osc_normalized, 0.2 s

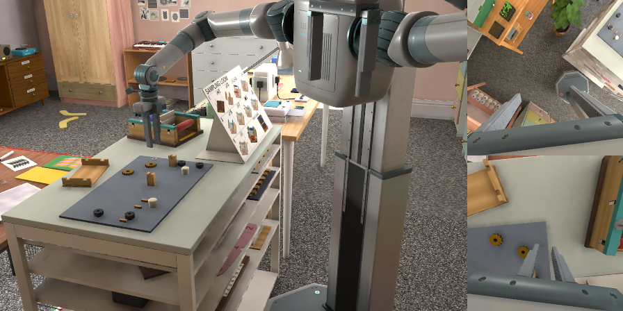R 458 -546 72, -1 0 -100, -85 -52 1, 34. L 385 419 495, 0 0 -100, 0 -100 0, 128. Base. Camera 923 1087 698, -41 -83 -38, -89 45 -2

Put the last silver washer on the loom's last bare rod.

[0.008, 0.004, -0.069, -0.002, -0.004, -0.003, 0.47, 0.000, 0.000, 0.000, 0.000, 0.000, 0.000, -1.00, 0.000, 0.000, 0.000]
